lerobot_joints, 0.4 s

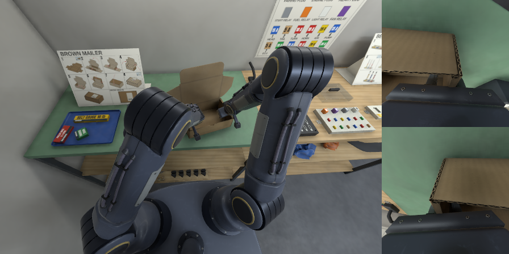R joints -16 35 -32 113 -37 2 13, 524 -283 24, 50 -8 -86, -18 96 -20, 22. L joints -62 59 -31 99 -25 27 73, 480 -51 22, 45 11 -89, -18 98 3, 31. Torso joints 510. Base. Head -9 56. Camera 40 -10 652, 55 -9 -83, -16 -99 0
{"right_j1.pos": -16.3, "right_j2.pos": 35.1, "right_j3.pos": -32.0, "right_j4.pos": 113.3, "right_j5.pos": -37.3, "right_j6.pos": 2.1, "right_j7.pos": 12.6, "right_grip.pos": 20, "left_j1.pos": -62.3, "left_j2.pos": 59.2, "left_j3.pos": -31.0, "left_j4.pos": 98.6, "left_j5.pos": -25.4, "left_j6.pos": 26.9, "left_j7.pos": 73.4, "left_grip.pos": 28, "t1.pos": 510.0, "forward.pos": 0.0, "left.pos": 0.0, "turn_left.pos": 0.0, "pan.pos": -9.0, "tilt.pos": 56.1}

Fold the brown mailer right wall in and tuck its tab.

{"right_j1.pos": 3.3, "right_j2.pos": 32.4, "right_j3.pos": -12.1, "right_j4.pos": 111.5, "right_j5.pos": -37.3, "right_j6.pos": 5.5, "right_j7.pos": 8.6, "right_grip.pos": 29, "left_j1.pos": -63.6, "left_j2.pos": 60.9, "left_j3.pos": -32.9, "left_j4.pos": 99.9, "left_j5.pos": -26.2, "left_j6.pos": 24.0, "left_j7.pos": 75.2, "left_grip.pos": 28, "t1.pos": 508.5, "forward.pos": 0.0, "left.pos": 0.0, "turn_left.pos": 0.0, "pan.pos": -9.2, "tilt.pos": 56.1}
